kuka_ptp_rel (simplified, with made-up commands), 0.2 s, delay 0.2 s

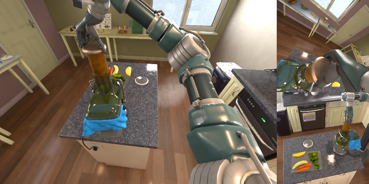R joints 99 34 -65 76 89 -85 3, 630 -91 517, -3 -1 -100, 76 64 -3, 89, tips 14 -10 124, 22 94 126, 4 94 126, -13 93 122, -28 99 105. Torso joints 914. Base. Head -28 45. Camera 127 -42 724, 62 -33 -71, -47 -88 0

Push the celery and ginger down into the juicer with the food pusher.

PTP_REL {A1 -0.34, A2 0.14, A3 -0.04, A4 0.47, A5 -0.16, A6 0.26, A7 0.24}
GRIP(74.3)
